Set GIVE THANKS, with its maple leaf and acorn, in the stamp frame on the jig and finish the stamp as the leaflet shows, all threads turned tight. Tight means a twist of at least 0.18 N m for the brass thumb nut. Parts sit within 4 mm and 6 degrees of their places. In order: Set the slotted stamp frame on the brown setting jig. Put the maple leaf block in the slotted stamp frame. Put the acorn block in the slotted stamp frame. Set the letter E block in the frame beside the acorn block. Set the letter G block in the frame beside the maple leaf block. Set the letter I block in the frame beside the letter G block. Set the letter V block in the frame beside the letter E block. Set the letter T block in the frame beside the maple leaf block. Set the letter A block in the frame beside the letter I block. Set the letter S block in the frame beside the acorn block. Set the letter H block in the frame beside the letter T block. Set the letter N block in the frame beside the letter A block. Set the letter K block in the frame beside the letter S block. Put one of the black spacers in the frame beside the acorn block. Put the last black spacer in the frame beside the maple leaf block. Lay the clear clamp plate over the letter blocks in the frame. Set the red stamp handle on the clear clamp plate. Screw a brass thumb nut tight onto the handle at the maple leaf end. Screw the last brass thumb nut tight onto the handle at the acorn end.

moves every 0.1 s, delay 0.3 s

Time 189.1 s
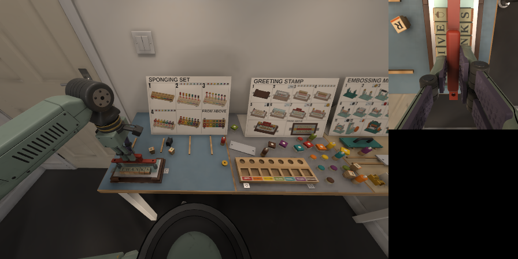C546 R440604317501600500498500400014e415557231 E500546

R500503501
R500505501
R500505500
R500505500
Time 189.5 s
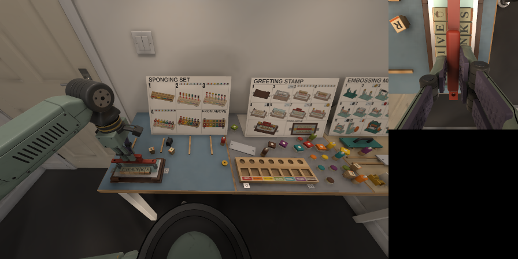C546 R440604317500600500498500400014e414557231 E500546

R500505500
R501505500
R500505500
R500505500
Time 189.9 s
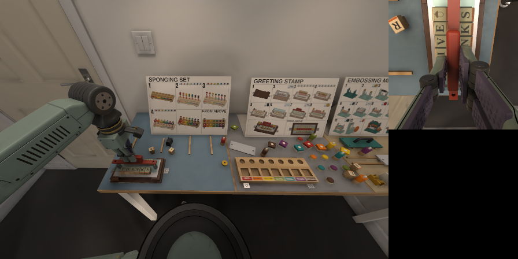C546 R440607317500600500498500400014e414558232 E500546

R500505500
R500505500
R500506500
R500507500
